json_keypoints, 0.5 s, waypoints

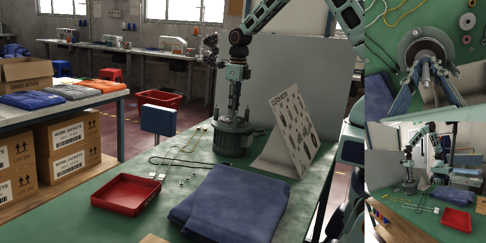R 509 -108 183, 0 0 -100, 0 -100 0, 26. Base. Camera 64 1067 520, 48 -82 -31, -86 -51 5
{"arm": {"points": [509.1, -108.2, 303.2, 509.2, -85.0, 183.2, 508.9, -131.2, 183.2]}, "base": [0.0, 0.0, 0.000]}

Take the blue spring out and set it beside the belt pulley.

{"arm": {"points": [509.1, -108.2, 303.3, 509.2, -98.0, 183.3, 509.0, -118.3, 183.3]}, "base": [0.0, 0.2, 0.000]}
